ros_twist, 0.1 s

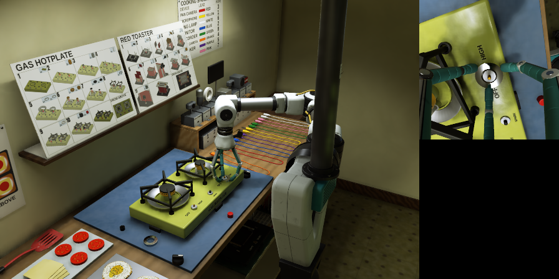R 446 -332 81, 1 0 -100, -68 74 -1, 43, tips 0 -28 199, 25 14 199, -23 13 199. Base. Camera -216 832 914, 48 -76 -44, -85 -53 -1

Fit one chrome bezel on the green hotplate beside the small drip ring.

twist: {linear: {x: 0.000, y: 0.000, z: 0.000}, angular: {x: 0.00, y: 0.00, z: 0.00}}
gripper: {position: 0.045}
thumb: {thumb_x: 0.000, thumb_y: -0.018, thumb_z: 0.000}
index: {index_x: 0.012, index_y: 0.006, index_z: -0.005}
middle: {middle_x: -0.011, middle_y: 0.006, middle_z: -0.005}
cmd_vel: {linear: {x: 0.000, y: 0.000}, angular: {z: 0.00}}
